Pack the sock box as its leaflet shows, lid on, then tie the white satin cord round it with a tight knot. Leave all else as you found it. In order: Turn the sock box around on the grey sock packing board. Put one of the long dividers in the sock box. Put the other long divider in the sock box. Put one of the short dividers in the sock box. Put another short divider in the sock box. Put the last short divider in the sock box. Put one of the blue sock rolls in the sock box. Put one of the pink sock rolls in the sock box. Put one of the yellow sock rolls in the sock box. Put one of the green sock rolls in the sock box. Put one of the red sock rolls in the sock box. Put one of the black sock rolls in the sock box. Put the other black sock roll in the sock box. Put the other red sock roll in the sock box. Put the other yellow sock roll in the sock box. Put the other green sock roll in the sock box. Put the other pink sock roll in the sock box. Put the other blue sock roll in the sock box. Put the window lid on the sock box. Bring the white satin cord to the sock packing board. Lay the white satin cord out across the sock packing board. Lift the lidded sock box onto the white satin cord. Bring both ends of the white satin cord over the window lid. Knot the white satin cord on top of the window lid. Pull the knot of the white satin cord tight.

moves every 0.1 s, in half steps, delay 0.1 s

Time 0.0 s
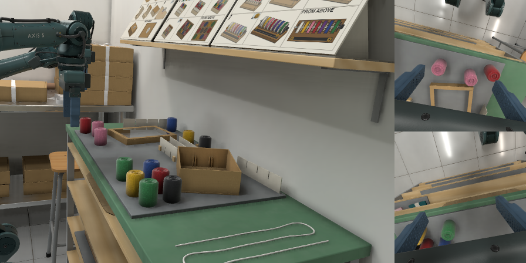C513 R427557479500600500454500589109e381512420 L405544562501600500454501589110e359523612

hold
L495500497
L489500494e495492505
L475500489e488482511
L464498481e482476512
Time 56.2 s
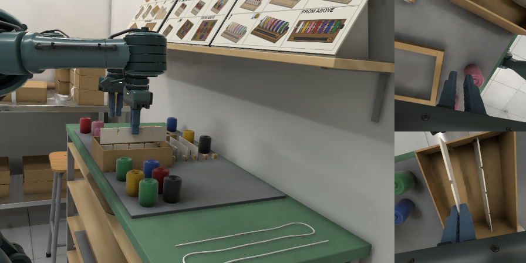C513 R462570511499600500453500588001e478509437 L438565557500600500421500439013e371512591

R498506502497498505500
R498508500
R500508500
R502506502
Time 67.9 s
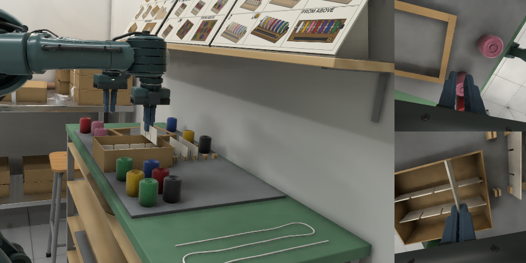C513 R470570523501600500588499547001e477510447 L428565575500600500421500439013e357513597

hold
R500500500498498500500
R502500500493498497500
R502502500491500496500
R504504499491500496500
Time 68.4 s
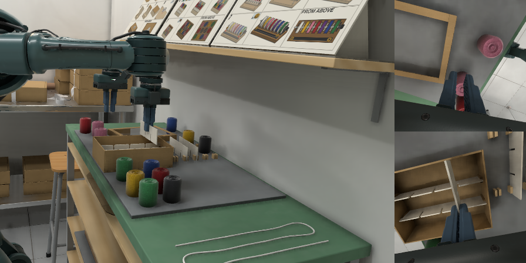C513 R470570523502600496588500548001e476510450 L428565575500600500421500439013e357513597

R502506498493498497500
R502508498
R500508500
R499504504
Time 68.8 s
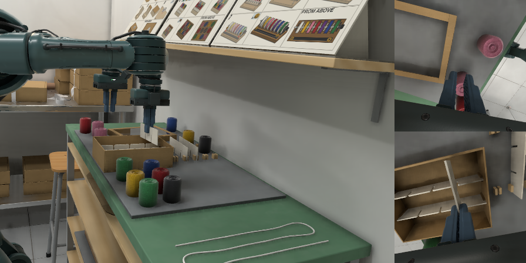C513 R470571523504600493587500548001e476510451 L428565575500600500421500439013e357513597

R499502504
R499502504
R498502502502500500500
R498502500504500501500
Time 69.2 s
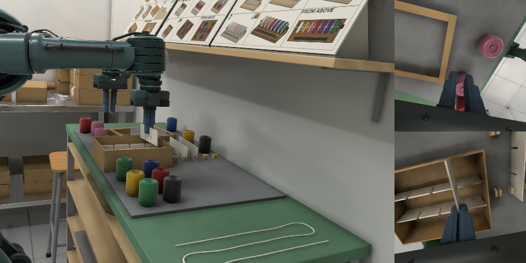C513 R470572523504600493588500548001e476510452 L428565575500600500421500439013e357513597

R500504500507500503500
R502506500507500505500
R502508498507500505500
R500508498505500503500
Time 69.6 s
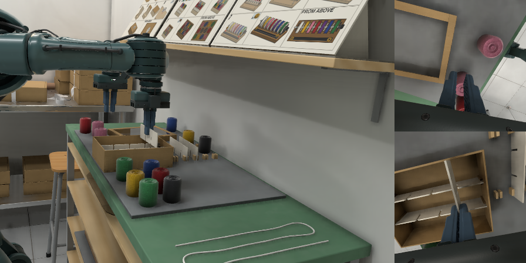C513 R470573523501600498588500548001e477512449 L428565575500600500421500439013e357513597

R500508498
R500508500
R502508500
R500506500
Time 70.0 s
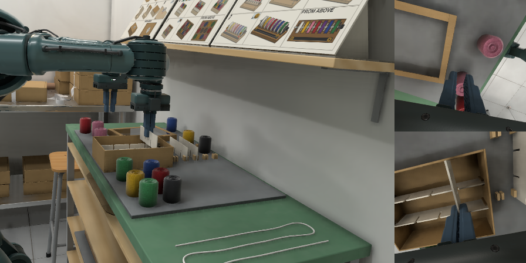C513 R470575523500600499588500548001e477513448 L428565575500600500421500439013e357513597

R500508500
R500510500
R500512500
R500512500
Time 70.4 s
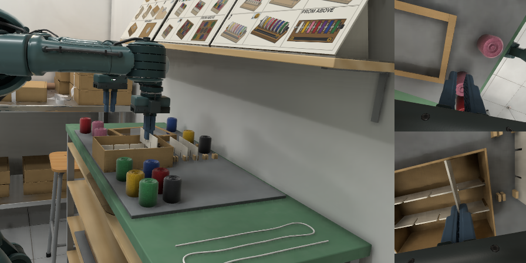C513 R470577523500600499588500548001e477514448 L428565575500600500421500439013e357513597

R500512500
R500510500
R500510500
R500512500
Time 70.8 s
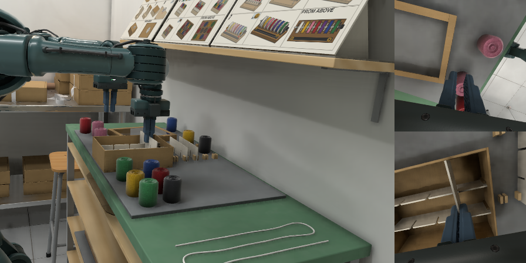C513 R470579523500600499588500548001e477514448 L428565575500600500421500439013e357513597

R500512500
R500512500
R500512500
R500512500
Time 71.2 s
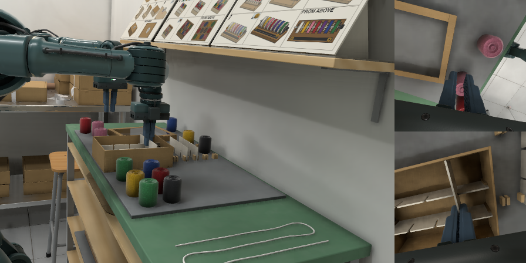C513 R470582523500600499588500548001e477516449 L428565575500600500421500439013e357513597

R500510500e500496500
R502510500
R502510500
R500512498
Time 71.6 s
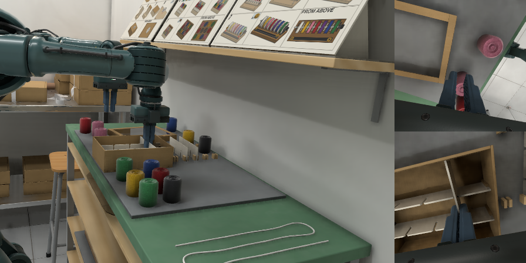C513 R470584523500600499588500548001e477516449 L428565575500600500421500439013e357513597

R500512500
R500512500
R500510500
R500506500
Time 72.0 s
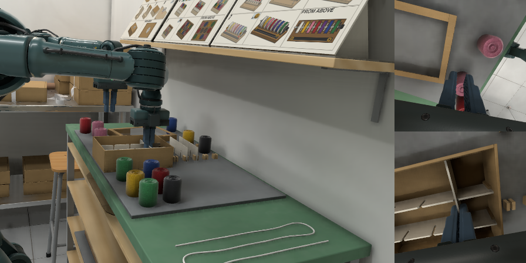C513 R470586523500600499587500548001e477517449 L428565575500600500421500439013e357513597

R500500500
hold
hold
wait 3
R500500500500500500514
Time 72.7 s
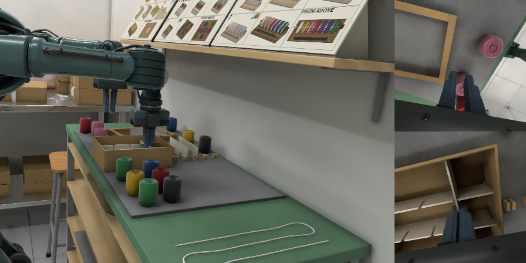C513 R470586523500600499588500548001e477517449 L428565575500600500421500439013e357513597

R500500500500500500512
hold
hold
hold
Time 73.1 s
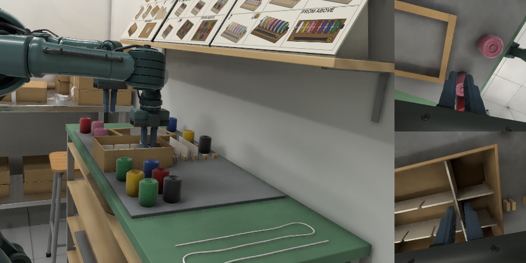C513 R470586523500600499588500548015e477517449 L428565575500600500421500439013e357513597

hold
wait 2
R500488500
R500474500
R502454502502500500500
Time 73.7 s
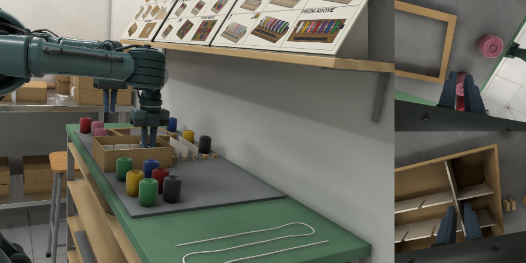C513 R470585523500600499587500548013e477517449 L428565575500600500421500439013e357513597

R507442507502500498505
R527456525504502491500
R548480546509502484517
R565496562512502479500
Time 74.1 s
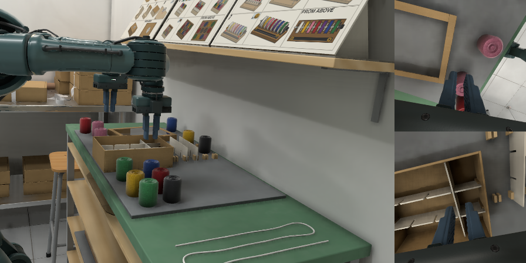C513 R475575527505600502588495548022e476512451 L428565575500600500421500439013e357513597

R575500571512502479500
R573504571
R566506564502500498500
R543506544496500511500
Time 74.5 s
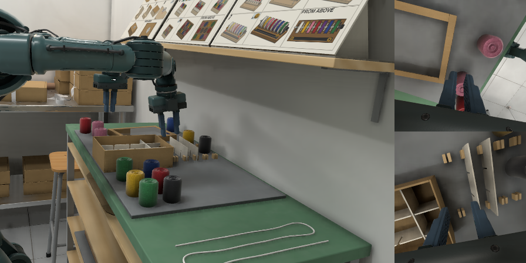C513 R489575541515599508587483546035e472514464 L428565575500600500421500439013e357513597

R520504520490500520500
R506504509490500520500
R501502506493500516500
hold
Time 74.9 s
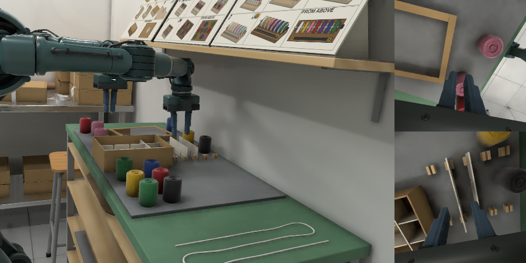C513 R493576545503600502589496546035e467516473 L428565575500600500421500439013e357513597

hold
hold
hold
R498508500500500500480
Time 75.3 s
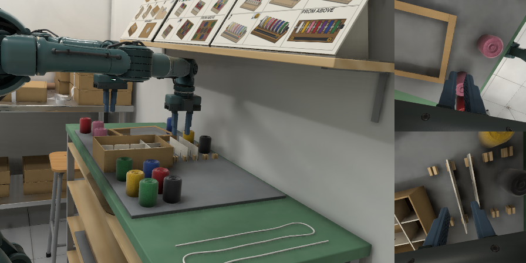C513 R493576546500600500589500546035e466516475 L428565575500600500421500439013e357513597

R494516501
R494526501
R496530501
R498534500500498500500
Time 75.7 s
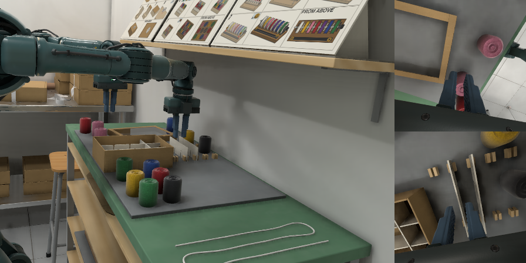C513 R493579546500600500589500546015e466517475 L428565575500600500421500439013e357513597

R500534500
R500528500500500500500
R500520500
R500510502
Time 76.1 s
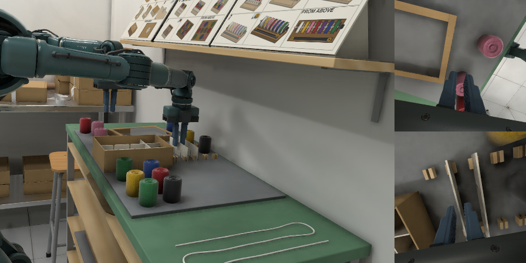C513 R492586546500600500588500547015e465521476 L428565575500600500421500439013e357513597

hold
hold
R500500500500500500485
hold
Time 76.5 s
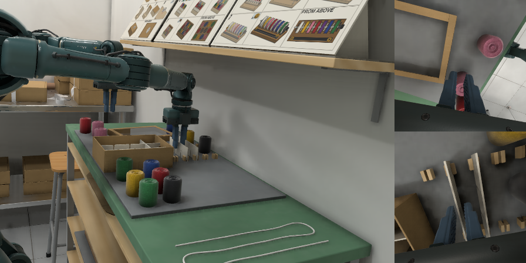C513 R492587546500600500588500547013e465522476 L428565575500600500421500439013e357513597

hold
hold
hold
hold
R500488500
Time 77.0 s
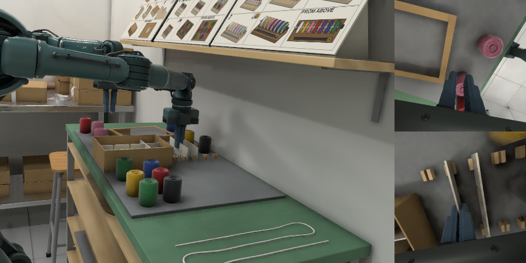C513 R492587546500600500588500547001e465522476 L428565575500600500421500439013e357513597

R498474500
R498462498503500495500
R497460496504500491500
R499470494508500480500
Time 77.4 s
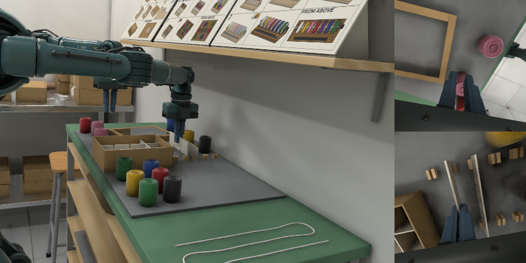C513 R492582546502600501588497547001e466519475 L428565575500600500421500439013e357513597

R494480491513500473500
R477474478513500473500
R458462461510500480500
R439452449503500495500
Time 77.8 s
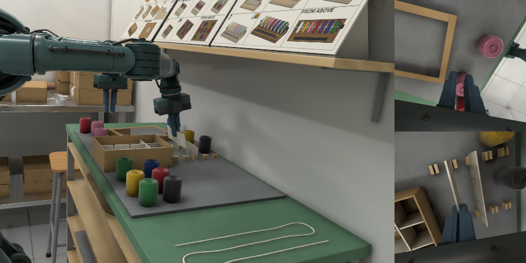C513 R488574541522597511585475546001e474512460 L428565575500600500421500439013e357513597

R429450439496500509500e514464448
R417466431489500518500e511476453
R412492426486498523500e510494457
R417508431486498523500e508504466
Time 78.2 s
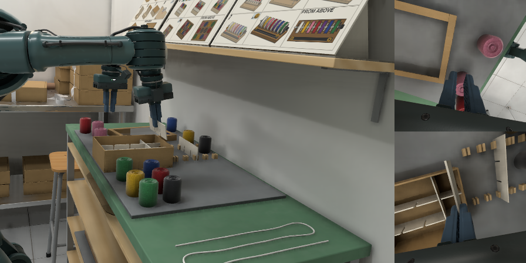C513 R471567527513599506587486547001e476507449 L428565575500600500421500439013e357513597

R427512441488498521500e506508470
R449512457491500516500e504506479
R471510475494500509500
R486508489
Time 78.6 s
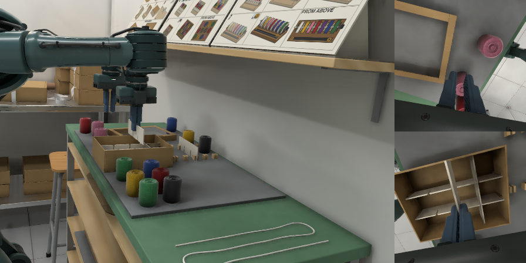C513 R460570517502600500588498548001e477508444 L428565575500600500421500439013e357513597

hold
R498500500498500502500
hold
hold
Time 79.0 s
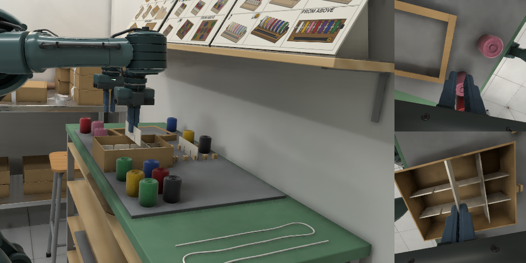C513 R459570517501600499588500548001e477508444 L428565575500600500421500439013e357513597

hold
R502500500505500503500
R502500502509500504500
R502502502509500504500
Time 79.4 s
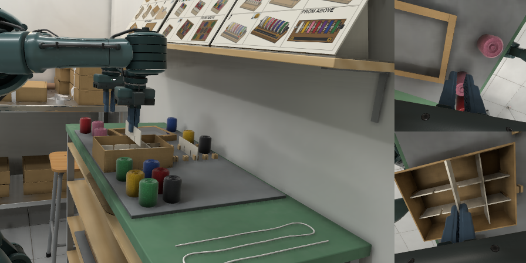C513 R459570517500600501588500548001e478508443 L428565575500600500421500439013e357513597

R500504500507500505500
R500506500
R500508500
R500508500
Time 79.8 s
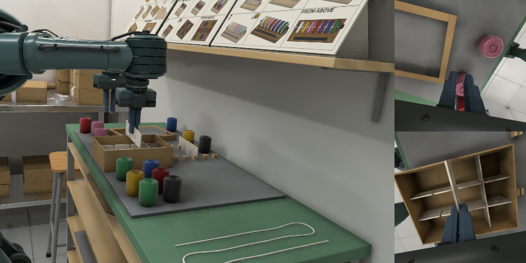C513 R460571517497600506588500548001e478510440 L428565575500600500421500439013e357513597

R502504498
R503502495
hold
R500502498498500498500
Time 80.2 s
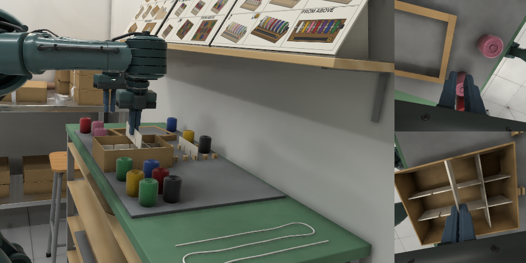C513 R460572517497600506588500548001e478510440 L428565575500600500421500439013e357513597

R500506498495500497500
R500506500493500495500
R500506502491500496500
R500508502493500497500
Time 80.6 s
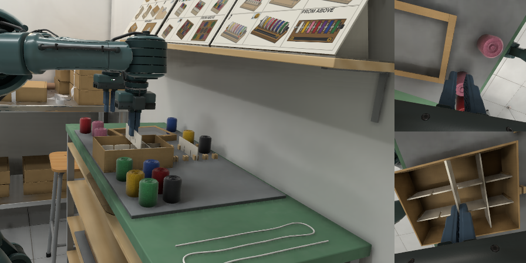C513 R460573517499600502588500548001e478510441 L428565575500600500421500439013e357513597

R498510502
R500510500
R500508500
R500508500
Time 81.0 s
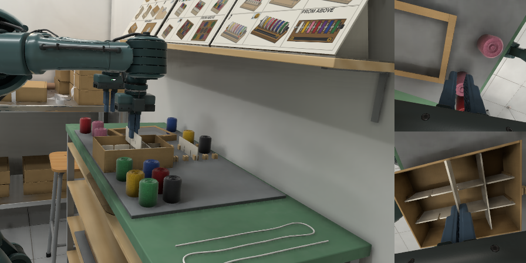C513 R460575517500600499588500548001e478511444 L428565575500600500421500439013e357513597

R500508500
R500508500
R500510500
R500512500
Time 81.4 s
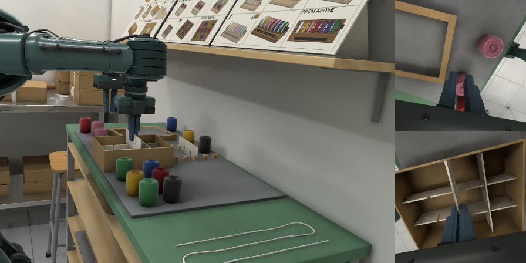C513 R460576517500600499588500548001e478512444 L428565575500600500421500439013e357513597

R500512500
R500510500
R500510500
R500512500
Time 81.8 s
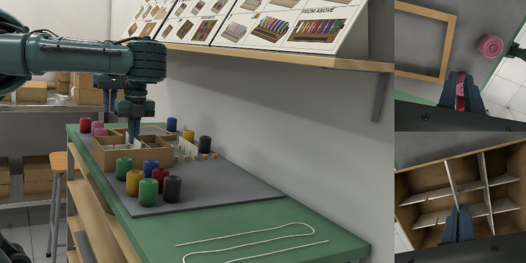C513 R460579517500600500588500548001e478513444 L428565575500600500421500439013e357513597

R500512500
R500512500
R500512500
R500512500
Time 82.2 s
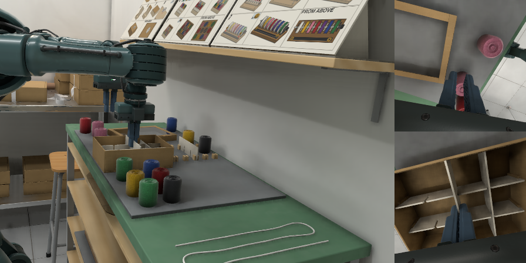C513 R460582517500600500588500548001e478514444 L428565575500600500421500439013e357513597

R500510500
R500510500
R500512500
R502512500
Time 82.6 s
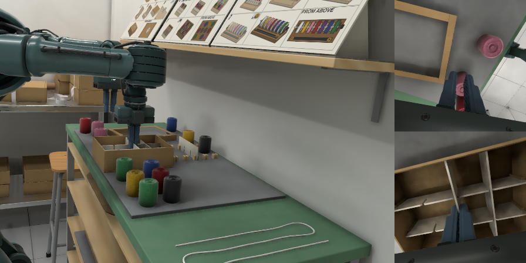C513 R460584517500600500588500548001e478515444 L428565575500600500421500439013e357513597

R502512500
R500512500500500498500
R500510500
R500500500500500500500
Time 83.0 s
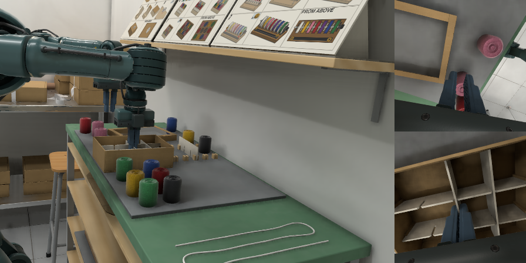C513 R460586517501600500588499548001e478516444 L428565575500600500421500439013e357513597

hold
hold
hold
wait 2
R500500500500500500514
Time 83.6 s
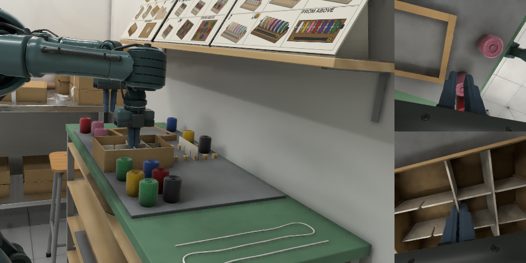C513 R460586517500600500588500548001e478516444 L428565575500600500421500439013e357513597

R500500500500500500512
hold
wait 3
R500490500 L495494497
R500478500 L490488492
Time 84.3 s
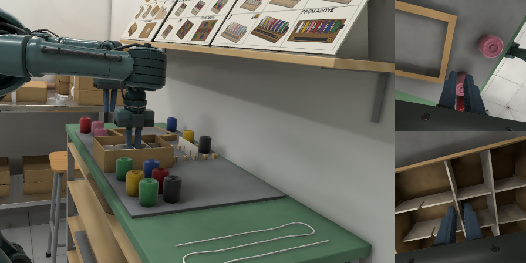C513 R460586517500600500588500548013e478516444 L428565575500600500421500439013e357513597

R500462500 L481478485
R498452500 L476474480
R498456500 L478480482
R500470500 L483492487
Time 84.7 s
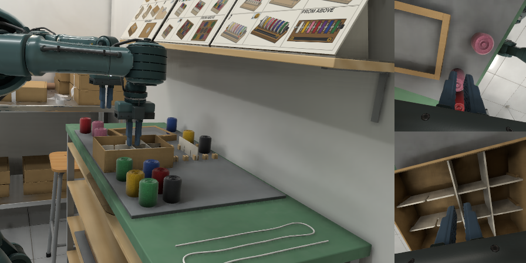C513 R460577517501600500588500548013e478512444 L424561571500600500421500439013e354511598

R500488500 L491500494
R500496500
hold
hold
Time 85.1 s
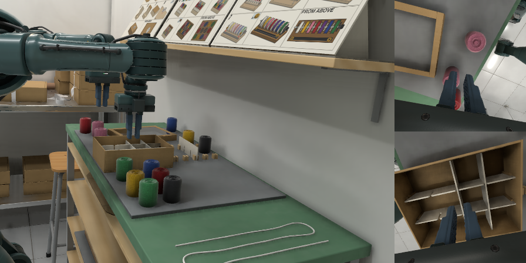C513 R460575517501600499588500548013e478511444 L422560570500600500421500439013e353511598

B500500499
B501496491
B501490475
B502483458
B502477445
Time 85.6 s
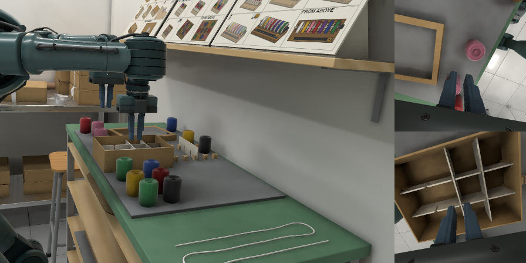C513 R465575507501600499591500542013e478511433 L432560563500600500417500444013e364511596

B503473437
B503473434
B503474436
B502478444
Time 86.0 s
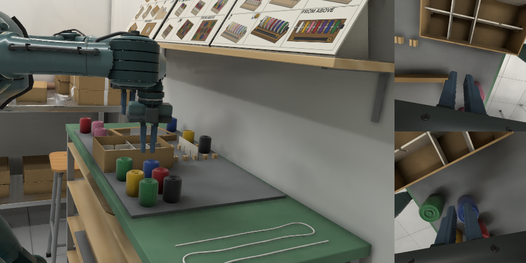C513 R478575477500600499597500524013e476511401 L456560538500600500408500461013e396511583

B502483457
B501490474
hold
L498500502
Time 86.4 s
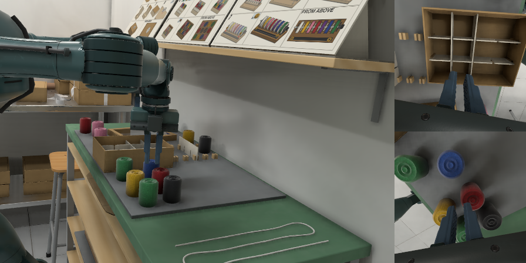C513 R481575462500600500599500515013e473511387 L465560525500600500405500470013e409511575

hold
hold
hold
L504500501503500495500
